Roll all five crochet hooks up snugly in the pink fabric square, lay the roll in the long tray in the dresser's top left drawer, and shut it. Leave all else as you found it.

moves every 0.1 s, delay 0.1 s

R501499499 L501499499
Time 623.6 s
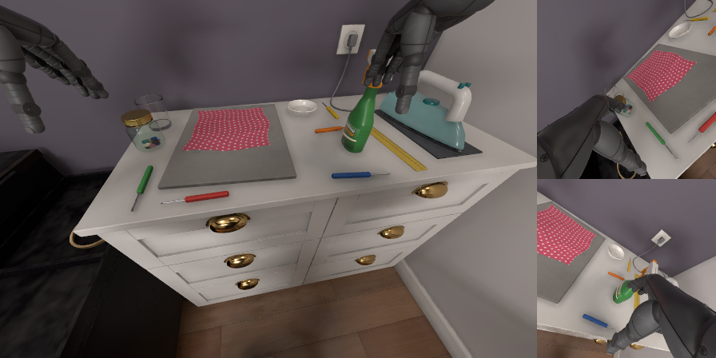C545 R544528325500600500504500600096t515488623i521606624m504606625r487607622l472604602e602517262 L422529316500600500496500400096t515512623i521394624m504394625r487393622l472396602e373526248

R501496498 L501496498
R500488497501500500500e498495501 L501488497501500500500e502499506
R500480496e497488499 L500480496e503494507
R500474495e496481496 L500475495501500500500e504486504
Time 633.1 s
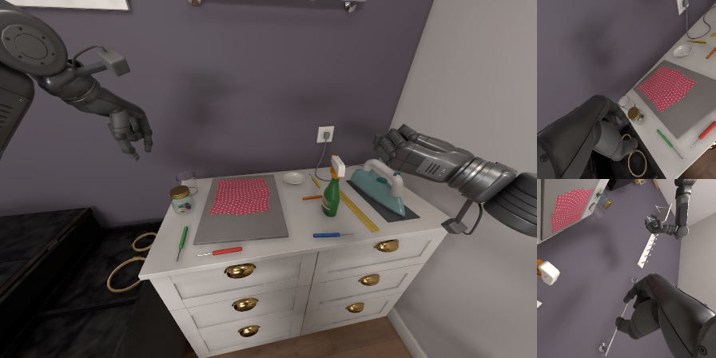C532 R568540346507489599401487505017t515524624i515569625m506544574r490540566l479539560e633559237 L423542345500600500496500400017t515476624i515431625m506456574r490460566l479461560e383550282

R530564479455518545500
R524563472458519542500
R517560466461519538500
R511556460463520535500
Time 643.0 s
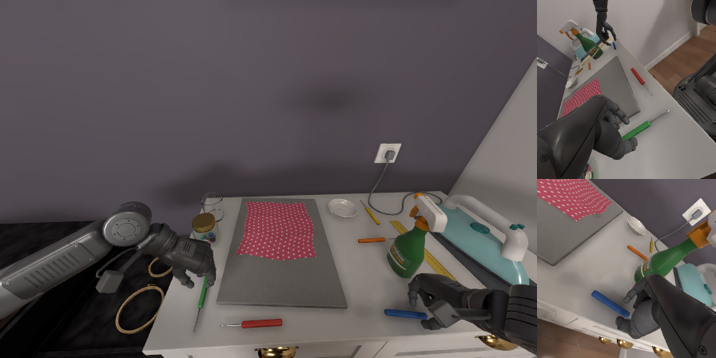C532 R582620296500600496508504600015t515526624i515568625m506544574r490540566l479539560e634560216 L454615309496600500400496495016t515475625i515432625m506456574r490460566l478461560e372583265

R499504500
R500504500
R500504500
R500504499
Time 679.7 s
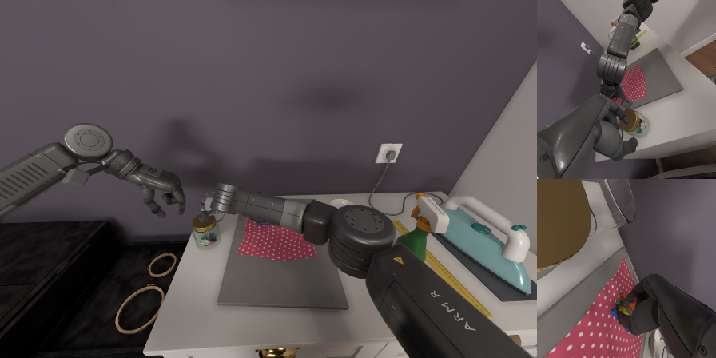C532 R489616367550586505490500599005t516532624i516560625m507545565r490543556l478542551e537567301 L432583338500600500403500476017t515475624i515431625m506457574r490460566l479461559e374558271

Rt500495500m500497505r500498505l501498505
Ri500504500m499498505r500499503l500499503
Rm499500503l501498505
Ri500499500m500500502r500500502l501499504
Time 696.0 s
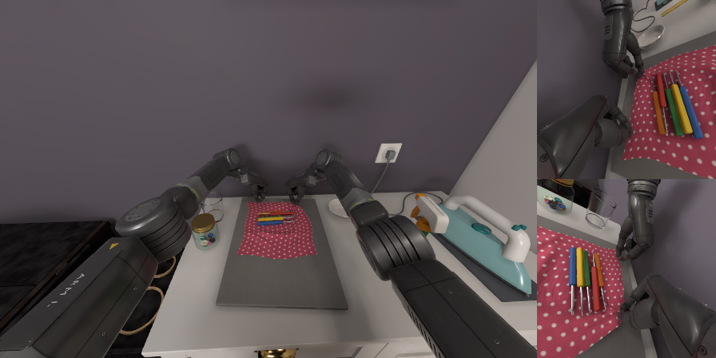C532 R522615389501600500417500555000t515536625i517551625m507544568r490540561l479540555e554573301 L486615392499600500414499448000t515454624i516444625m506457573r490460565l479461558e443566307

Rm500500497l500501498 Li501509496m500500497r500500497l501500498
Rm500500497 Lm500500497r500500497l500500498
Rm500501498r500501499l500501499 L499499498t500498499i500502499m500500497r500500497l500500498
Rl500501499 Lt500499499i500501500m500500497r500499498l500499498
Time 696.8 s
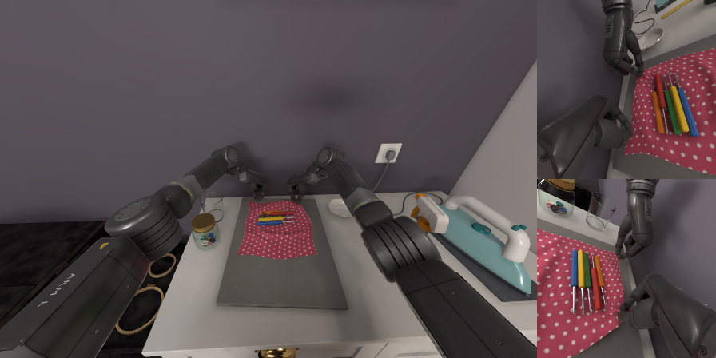C532 R523613388501600500417500555000t515536625i517551625m507545563r490542556l478542551e556573301 L486613391499600500414499448000t515456624i516444625m506456566r490459559l479459553e440565307

R500499497 Lm500500501
Lt501497499i501503499m500500501
hold
R500499498 Li500503499
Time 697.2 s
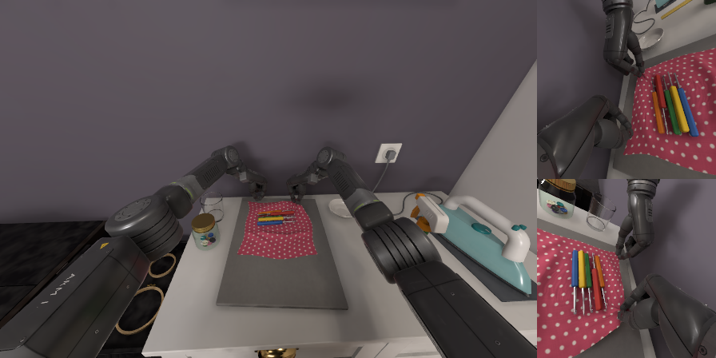C532 R522613388501600500416500555000t515536625i517551625m507545563r490543556l478542551e556574301 L486613391499600500414499448000t515456624i516444625m506456567r490458560l478460554e440565307

Ll500500501
Lt500499500i500501500m500500501r500500501
Lt500509501i499494500m500500502r500500502l501501502
Lt500519501i499487500m500500505r499500503l501501504
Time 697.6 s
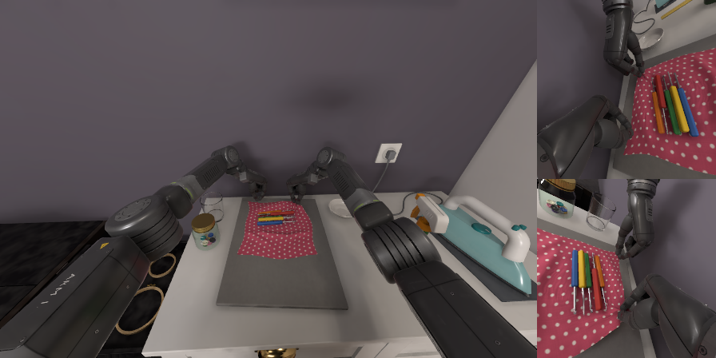C532 R522613388501600500417500555000t515536625i517551625m507545563r490543556l478542551e556574301 L486613391499600500414499448000t515456624i516444625m506456568r490459560l478460555e440565307

Lt500521500i499485500m500500505r499499503
Lm500501503r500500502l500501502
Lt500507500m500500502r500500502l500500502
Lr500501501l500500501
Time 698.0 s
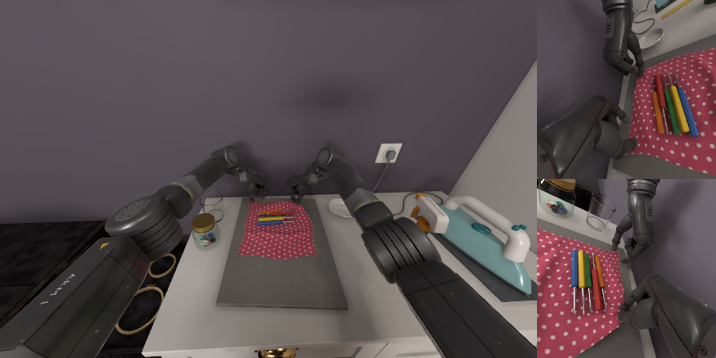C532 R522613388501600500417500555000t515536625i517551625m507545563r490543556l478542551e556574301 L486613391499600500414499448019t515476624i515429625m506456573r490458564l479461559e440565307

Lr500501501
Lr500501501
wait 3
L499501496500500499500e497498501
L497506495
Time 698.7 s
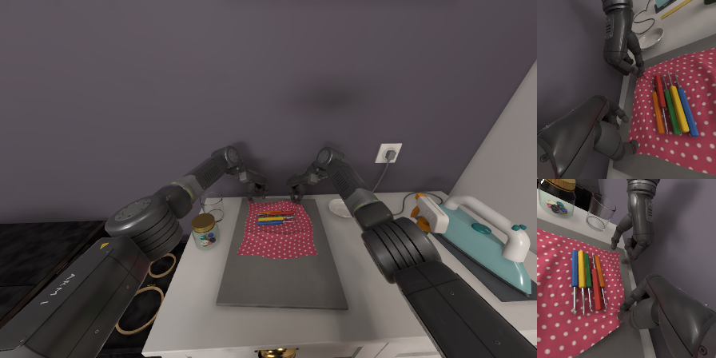C532 R522613388501600500417500555000t515536625i517551625m507545563r490543556l478542551e556574301 L486613391499600500414499448022t515479625i515428625m506456574r490460566l479461560e440565307

L496508494501500499500
L497509494
L498509496500500499500
L500509498
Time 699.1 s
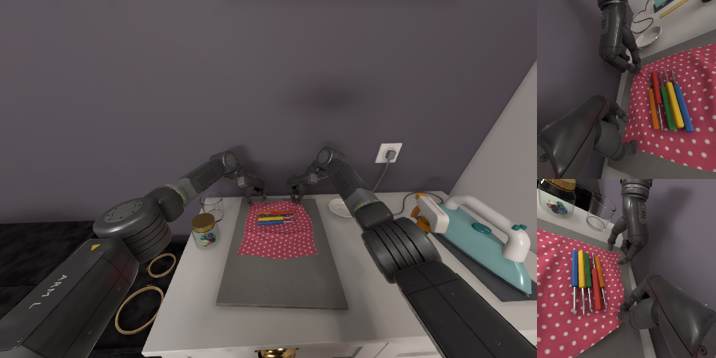C532 R522613388501600500417500555000t515536625i517551625m507545563r490543556l478542551e556574301 L484616389501600501414501448022t515479625i515428625m506456574r490460566l479461560e434567306

L501506498
hold
L499500498
hold
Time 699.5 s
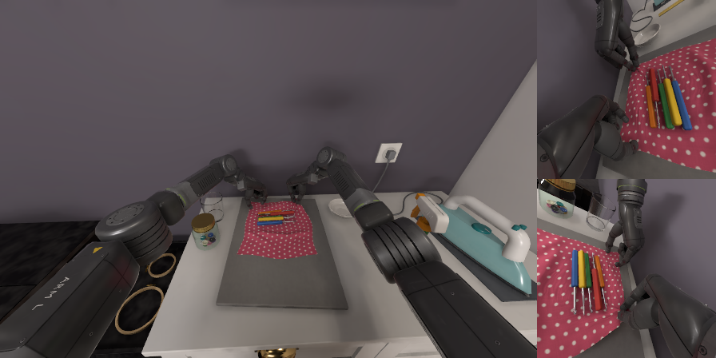C532 R522613388501600500417500555000t515536625i517551625m507545563r490543556l478542551e556574301 L484619389501600500414501448022t515479625i515428625m506456574r490460566l479461560e434568306

hold
L500501498500501502500
L500501498499501503500
hold
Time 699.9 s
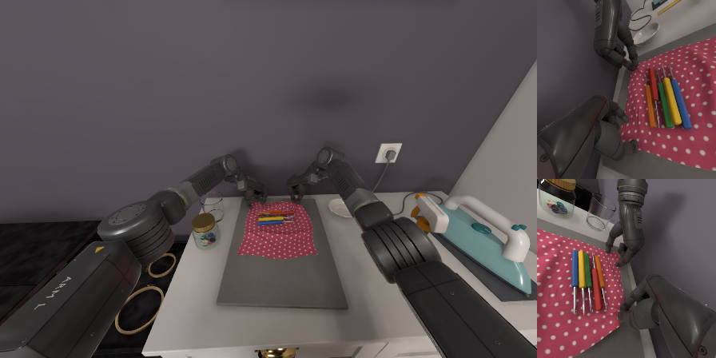C532 R522613388501600500417500555000t515536625i517551625m507545563r490543556l478542551e556574302 L484619389500600500414500449022t515478624i515428625m506456574r490460566l479461560e436568307

hold
Li500500501
hold
hold
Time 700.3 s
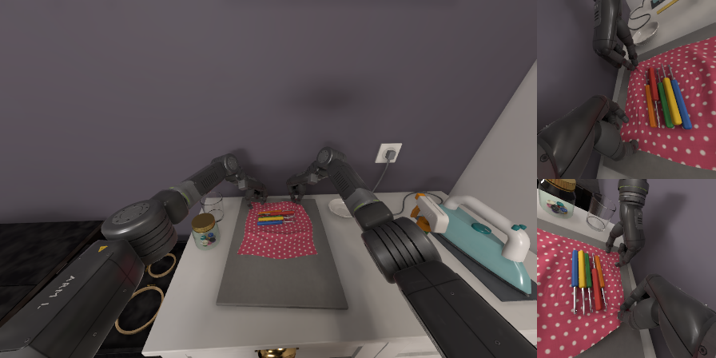C532 R522613388501600500417500555000t515536625i517551625m507545563r490543556l478542551e556574302 L484619389499600499414499449022t515479625i515428625m506456574r490460566l479461560e437568307

L500501498
hold
hold
Lt500497500i500503500
L500501498t500494500i500506500
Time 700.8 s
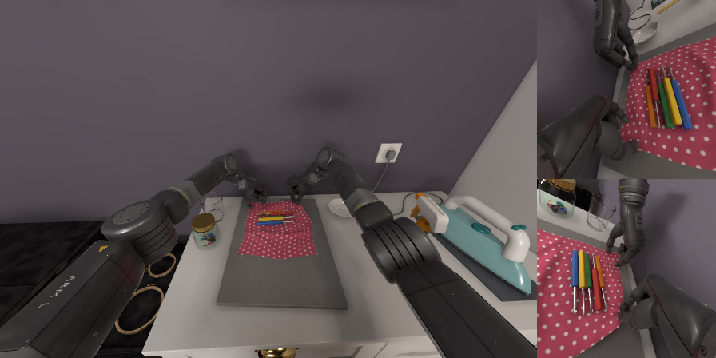C532 R522613388501600500417500555000t515536625i517551625m507545563r490543556l478542551e556574302 L484619390499600499414499449021t515479625i515428626m506456574r490460566l479461560e437568307

L501501499500500500500
L501501499t500495500i500507500
L501501499t500495500i501507500
L501501499t500495500i501507500
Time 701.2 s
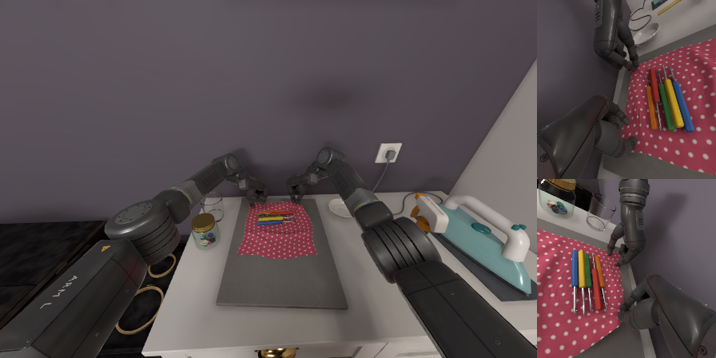C532 R522613388500600500417500555000t515536625i517551625m507545563r490543556l478542551e556574302 L485619390500600500414500449013t515472625i515433626m506456574r490460566l479461560e438568307

L501501499t500496500i501508499
L501501498t500495500i501509499
L501501498t500495500i501508499
L501501499t500495500i501507500
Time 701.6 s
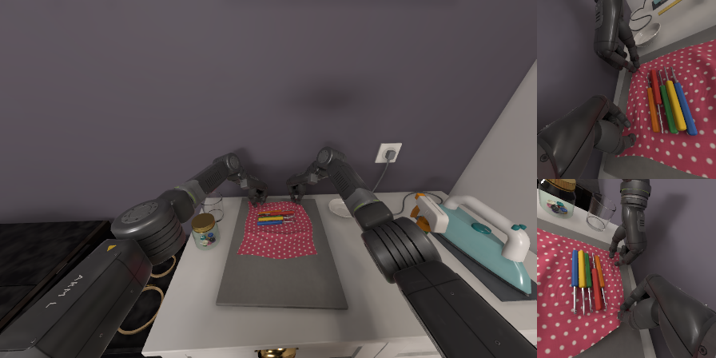C532 R522613388500600500417500555000t515536625i517551625m507545563r490543556l478542551e556574301 L486619390500600500414500449005t515467625i516439626m506456574r490460566l479461560e441567307

L501501499t500495500i501507500
L501501498t500495500i501508499
L501501498t500495500i501508498
L501500498t500494500i501508498
